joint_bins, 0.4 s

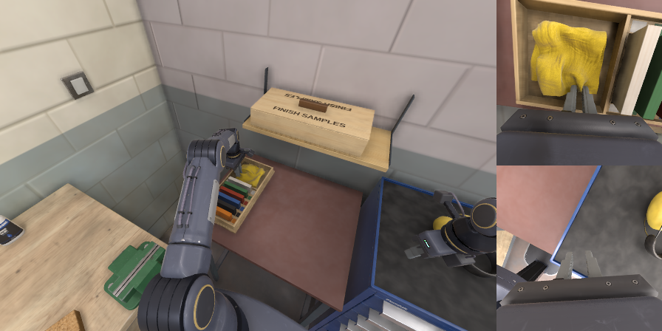R joints 14 14 17 108 -23 54 -21, 439 -234 252, 14 10 -99, 57 -82 0, 24. L joints 19 68 -15 41 4 64 -113, 631 414 36, 6 -14 -99, -100 -5 -5, 10. Torso joints 580. Base. Camera 45 40 777, 62 34 -70, 48 -88 0

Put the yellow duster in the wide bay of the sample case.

128 128 128 128 128 128 128 55 128 126 128 131 128 127 128 0 128 128 128 128
